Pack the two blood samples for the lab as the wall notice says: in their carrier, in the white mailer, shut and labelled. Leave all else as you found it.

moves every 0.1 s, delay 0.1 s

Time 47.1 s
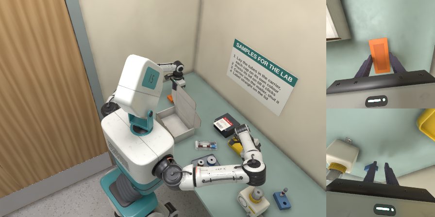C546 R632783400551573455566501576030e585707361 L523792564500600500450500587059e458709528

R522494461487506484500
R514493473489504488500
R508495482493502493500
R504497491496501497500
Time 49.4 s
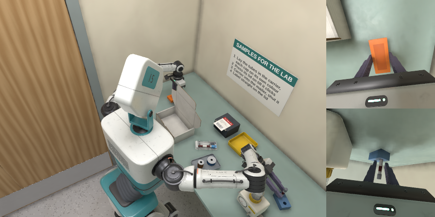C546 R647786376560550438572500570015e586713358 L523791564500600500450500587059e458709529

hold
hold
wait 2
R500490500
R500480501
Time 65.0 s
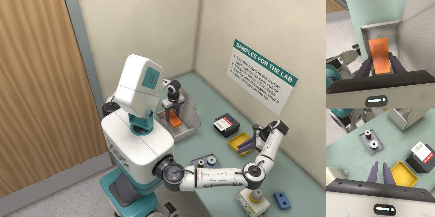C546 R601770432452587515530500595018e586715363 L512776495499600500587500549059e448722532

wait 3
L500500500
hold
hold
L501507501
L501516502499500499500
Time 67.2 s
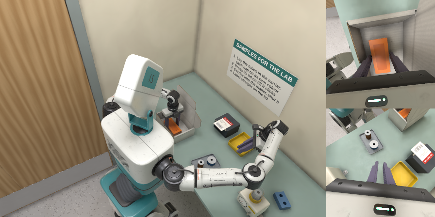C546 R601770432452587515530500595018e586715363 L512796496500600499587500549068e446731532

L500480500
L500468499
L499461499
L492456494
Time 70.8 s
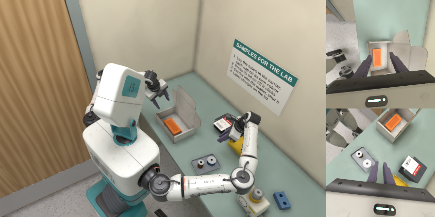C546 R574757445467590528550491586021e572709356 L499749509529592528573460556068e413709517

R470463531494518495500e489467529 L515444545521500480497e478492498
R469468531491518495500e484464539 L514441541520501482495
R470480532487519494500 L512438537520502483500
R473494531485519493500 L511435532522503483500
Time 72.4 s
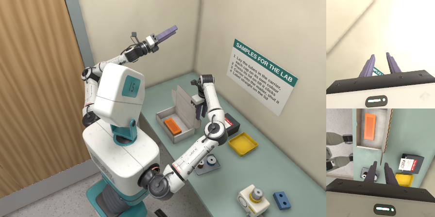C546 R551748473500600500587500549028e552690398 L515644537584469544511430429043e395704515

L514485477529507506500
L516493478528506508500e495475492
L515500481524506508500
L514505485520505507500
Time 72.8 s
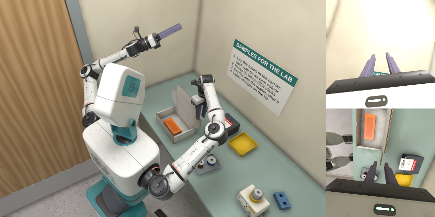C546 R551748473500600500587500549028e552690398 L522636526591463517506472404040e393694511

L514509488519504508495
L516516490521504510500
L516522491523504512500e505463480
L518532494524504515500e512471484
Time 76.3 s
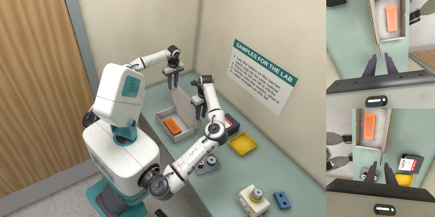C546 R551750473500600500587500549028e552690398 L513750540500600500413500451031e450689501

R501520500 L501520500
R500520500 L500519500
R500517500 L500516500
R500510500 L500510500
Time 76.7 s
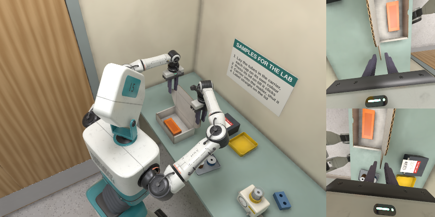C546 R551758473500600500587500549028e554694398 L513758540500600500413500451031e448692503

hold
hold
R500499500500500500472 L500499500500501500469
hold
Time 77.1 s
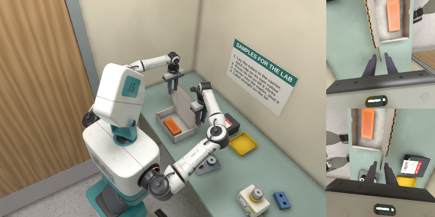C546 R551760473500600500587500549028e555695398 L513760540500600500413500451031e448693504

hold
hold
hold
hold
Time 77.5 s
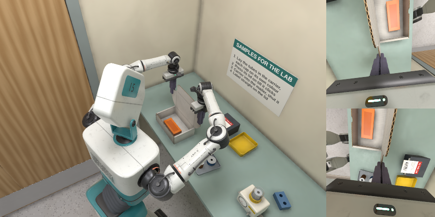C546 R551760473500600500587500549002e555695398 L513760540500600500412500452002e448693504

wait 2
R498500500500503500500 L499500499500497500500
R497500499500507500500 L497500498500493500500
R495500498500512500500 L496500496500488500500
R493500498500516500500 L495501495500484500500
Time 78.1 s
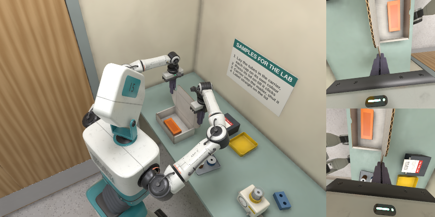C546 R551760472500600500590500544002e555695397 L513760540500600500415500447002e447692504

R491500498500521500500 L494501493500479501500e488500505
R489500499500524500500 L493501492500476501500e487500506
R488500500500526500500 L493501490500474501500
R487500500500527500500 L494501489500473501500
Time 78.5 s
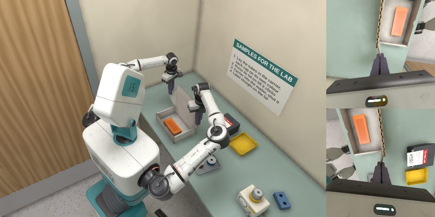C546 R547760471500600500599500512002e554692396 L510760537500600500438500422002e440690506

R487500501500528500500 L495501488500472501500
R488500503500528500500e493492504 L495501488500472501500
R488500504500527500500e492492505 L497501487500473501500e494497500
R489500505500527500500e492494506 L498501487500473501500e495499501
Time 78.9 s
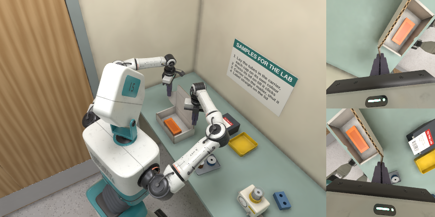C546 R542760471500600500597500476002e553690397 L508760533500600500469500405002e437688507

R489500506500527500500 L499501487500473500500
R489501507500527500500 L500501487500473500500
R489501507501528499500 L501501487500473499500
R489501508502527499500 L501502487500473498500
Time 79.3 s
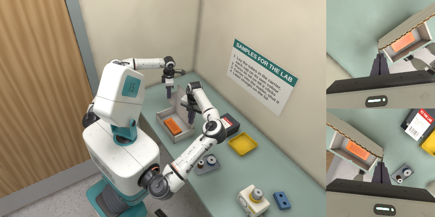C546 R538760474501600500580500439002e550688400 L507760528501600501510501400002e434686507

R490502508503526497500 L501502487501474497500e490499502
R489503507504525496500 L500504488502475495500
R488506504507519492500 L497506489503480491500
R488509500509513488500 L493509490506486487500e463499507
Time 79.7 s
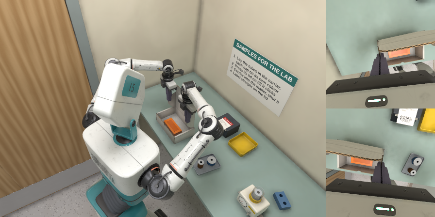C546 R533761477506600503550500413002e546685402 L507760523506600504547500412002e430684507

R487511497510508485500 L490512492508493484500e455507509
R488513495510504483500 L489514493509497483500e454515509
R489514494510501483500 L489515494509499483500e457521508
R490514494509501483500 L490515494509499484500e462526507
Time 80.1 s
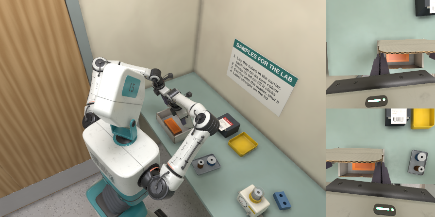C546 R527766476532593518539505408002e537675402 L503766519532593519558496419002e405689512

R492514495509501484500 L492515495509500485500e466530506
R494513496508501485500 L493514496508500486500
R496510498506500489500 L495511497506500490500
R497507499504500493513 L497508498504500494500
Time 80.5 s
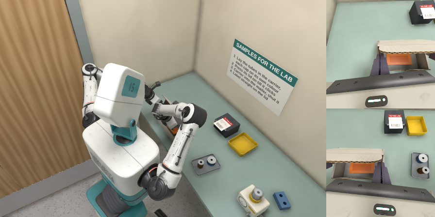C546 R524771474551581528540507408002e526671406 L500771517551581529557493418002e394699513

R499503499502501496500 Le495510501
L500502499500500500500
R500500500 L500501500
R499499500e503502501
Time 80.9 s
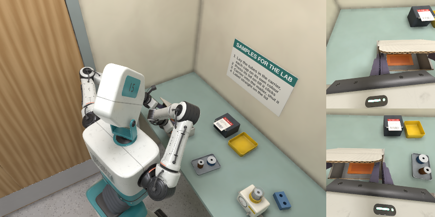C546 R523773473556577531540508409015e522672409 L499773516556576532557492418002e391704513

R494493497e508502499
R489485494e509500496
R485478491499498500500e505494492
R482473488497496501505e501487487
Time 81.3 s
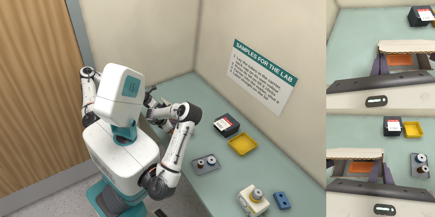C546 R520769471556577531540508409015e524671407 L499773516556576532557492418002e391703514

R477465483492493502500
R474458480488488502523
R470455480485484503500
R469456482483481505540
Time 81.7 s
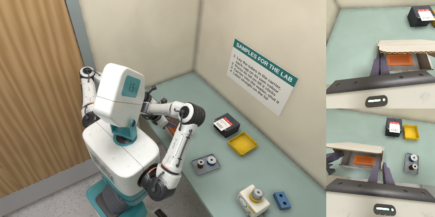C546 R511755465551581529550500413015e525665400 L499773516556576532557492418002e391703514

R472461490482479506526
R477468499483478506530
R487478511484477506500
R499486521485477507515
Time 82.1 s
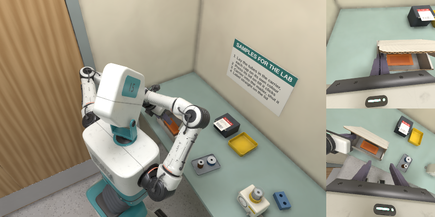C546 R498736461535592520577485438084e529665397 L499773516556576532557493418002e391703514

R516494530487478507500
R532499536489480506500
R542502536492484505500
R543502531495487504500
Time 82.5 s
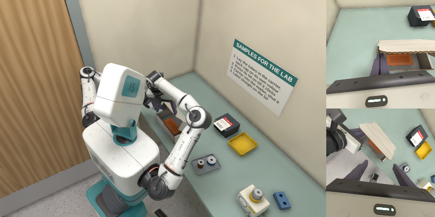C546 R507734474520597511594484468095e534675405 L499773516556576532557493418002e391703514

R536502523497491502500
R525501515498495500500
R512500508
R504500503501499500500
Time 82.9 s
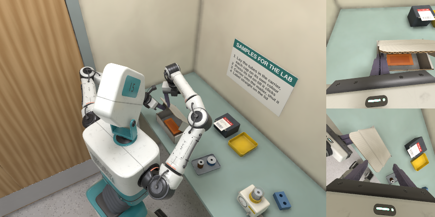C546 R520734482515599508597487480095e535680408 L499773516556576532557493418002e391703514

hold
hold
hold
hold
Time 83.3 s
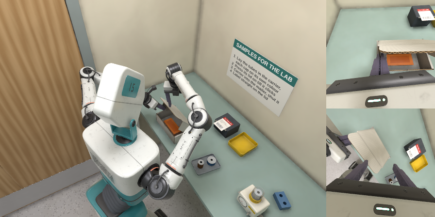C546 R521734483515599508597487480095e535680408 L499773516556576532557493418002e391703514

hold
R501500501
hold
R500500501
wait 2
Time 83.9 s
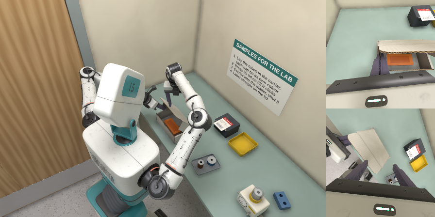C546 R521734483515598509597487480095e535680408 L499773516556576532557493418002e391703514

hold
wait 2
R500506499
R499512498
R498516498500500499500
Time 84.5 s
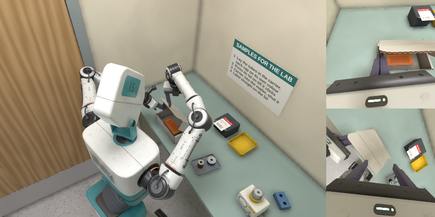C546 R521736483515598509597487480095e536680408 L499773516556576532557493418002e391703514

R497516498
R495513497502500496500
R493509496504500492500
R493509495506500489500
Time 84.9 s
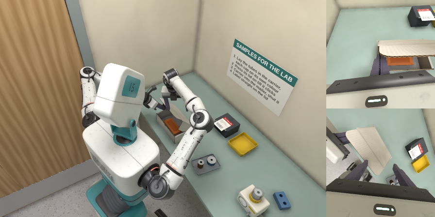C546 R518742482521597512596482480095e537680406 L499773516556576532557493418002e391704514

R493509495507500487500
R494508496506500487500
R496506497505500488500 L500500500499500501513
R497504498504500490500
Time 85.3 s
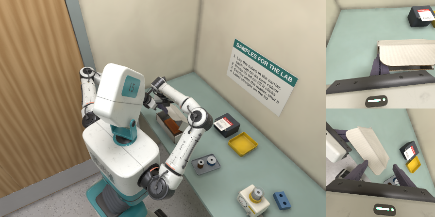C546 R515744480536591521592468478095e535677405 L499773516557576533557493418002e391704514

R498504499503500493500
hold
R501502500500500499500 L499499499
L495493497
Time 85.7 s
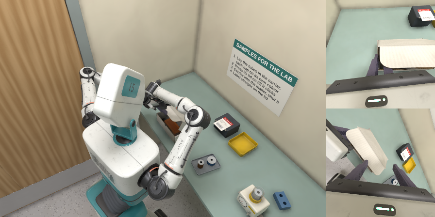C546 R515745480543587525589462476095e532674405 L499773516556576532557493418015e391704514

L490487496
L485482499499500501500
L482480505499500501507
L484487521
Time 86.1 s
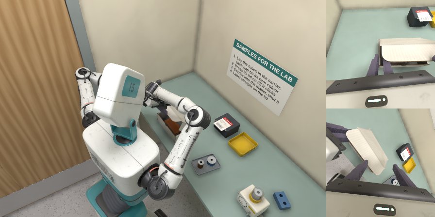C546 R515745480543587525589462476095e532674405 L493766516556577532557493418022e383704511

L491497536499501502512
L511503539497502506500e517489505
L532503534496503510512e549473512
R501501500 L546502528496504513500
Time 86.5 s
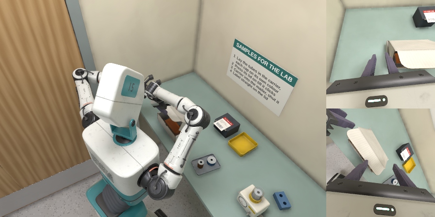C546 R515745480543587524589462476095e532674405 L497765531550582527555494417046e389700512

L550503524496504514516
L550505518495504513500
L548508512494504512527
L544516497490504511500
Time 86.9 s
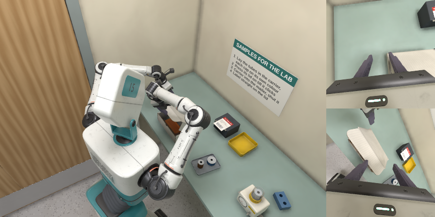C546 R515745480543587524589462476095e532675405 L518767539534593517550497414083e422696514

L541526477486504509533
L536533463484504507500
L530534457483504505518
L522531460485503504500
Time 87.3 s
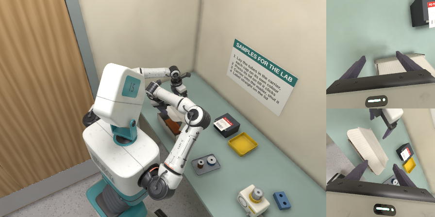C546 R515745480543587524589462476095e532675405 L534780526523597492546482413128e447707508

L515528466489501503500
L507523474494500501500
L499519481498500500500
R500501500501500497500 L493513487
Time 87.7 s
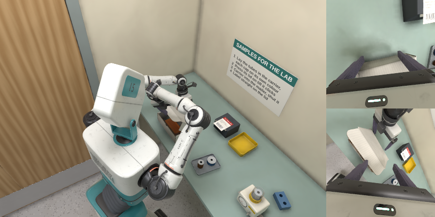C546 R515745480543587524589462476095e532675405 L538789514520596481545474415128e453713505

R500501500502500495500 L491507492
R499503500504500492500e488492501 L492502495
R500505500506501489500
R501512500506501489500
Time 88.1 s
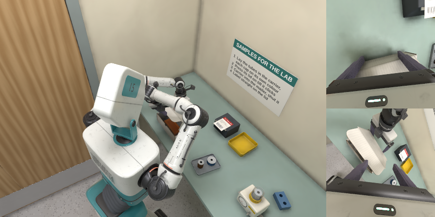C546 R513745479551581529585455475096e528672406 L535791512521596482545474415128e449713508

R502519501505501491500
R504524502504501492500
R504525502503501493496
R506524503502501495500e496513513
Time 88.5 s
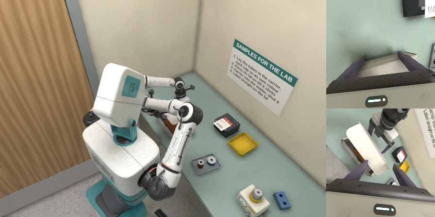C546 R513753479559573534581448472095e524673409 L535791511520596482546474415128e449713508

R507523505501501498482e505520513
R506524507499500500500e508521511
R505524507498500502479
R504528508497500505500
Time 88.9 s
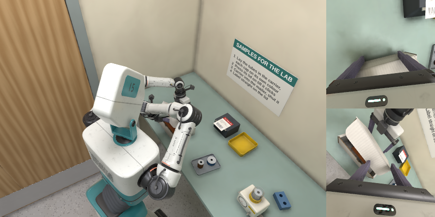C546 R514761480561572533579446471070e525679413 L535791512522596482547474416128e449713508

R505531508497500507500
R503531508497499509500
R501528507498498510500
R500523504499498509500
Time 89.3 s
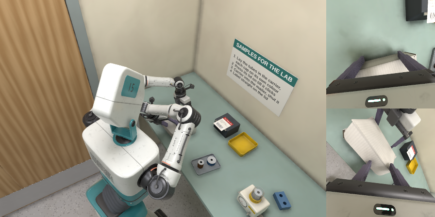C546 R512773480553580527584453473070e527687417 L536791512522596483549474417128e449713508

R493518496498499507500
R492517495499499504500
R492516495500500503503
R494516496499500503500
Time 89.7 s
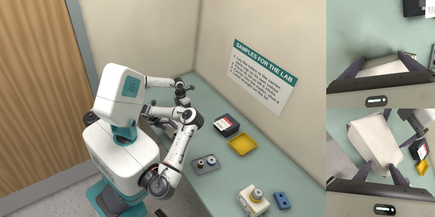C546 R509779479547584526588458476069e529690417 L535791511521596482547474415128e449713508

R497516498498500504500
R499512499
R500509500499501502503
hold
